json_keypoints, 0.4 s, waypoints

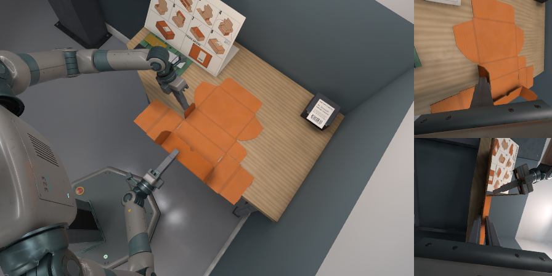R 458 23 866, 91 41 3, -3 -1 100, 11. L 574 173 921, 21 -47 -86, 35 -78 51, 0. Base. Camera 344 -270 2099, 20 23 -95, 89 -45 8
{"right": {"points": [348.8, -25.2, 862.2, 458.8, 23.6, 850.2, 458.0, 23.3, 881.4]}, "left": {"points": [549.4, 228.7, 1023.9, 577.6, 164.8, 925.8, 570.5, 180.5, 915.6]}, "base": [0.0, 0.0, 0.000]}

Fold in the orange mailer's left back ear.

{"right": {"points": [348.8, -26.7, 860.4, 458.1, 23.0, 851.3, 458.0, 22.9, 871.6]}, "left": {"points": [591.7, 140.0, 1021.9, 605.7, 106.6, 907.1, 597.7, 124.4, 902.7]}, "base": [-0.1, 0.0, 0.000]}
